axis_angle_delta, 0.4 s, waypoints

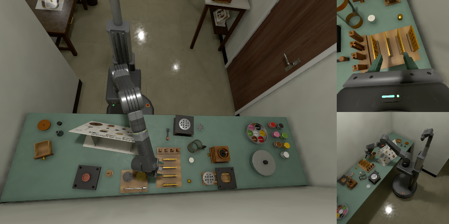R 670 268 912, 11 60 -79, 98 -19 0, 60. Base. Camera 700 159 2003, -37 15 -92, 5 99 14

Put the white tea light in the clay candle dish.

position: -2.8 14.8 -2.4; rotation: 0.12 0.01 0.99 14.5
base: 0.0 0.0 0.0
